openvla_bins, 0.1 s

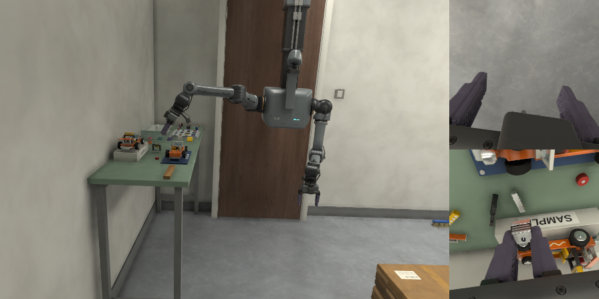R -350 -103 1725, -53 83 17, 9 25 -96, 21. L 503 327 1818, -5 97 25, -100 -5 2, 94. Base. Camera 1325, 5 -97 -25

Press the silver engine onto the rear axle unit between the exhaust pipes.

139 133 111 128 130 129 1 128 128 128 128 128 128 255 128 128 128
